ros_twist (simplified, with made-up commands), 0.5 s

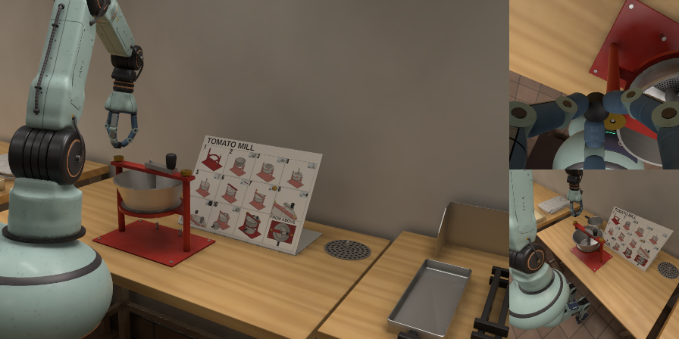R 363 204 274, -17 4 -98, -9 -100 -2, 15, tips 0 -14 145, 14 9 146, -13 8 146. Base. Camera -696 -895 616, 83 49 -27, 51 -86 3

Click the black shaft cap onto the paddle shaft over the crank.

twist: {linear: {x: -0.033, y: -0.219, z: 0.027}, angular: {x: -0.02, y: -0.40, z: 0.25}}
gripper: {position: 0.026}
thumb: {thumb_x: 0.000, thumb_y: 0.000, thumb_z: 0.000}
index: {index_x: 0.000, index_y: -0.002, index_z: -0.002}
middle: {middle_x: 0.000, middle_y: 0.002, middle_z: 0.000}
cmd_vel: {linear: {x: 0.000, y: 0.000}, angular: {z: 0.000}}
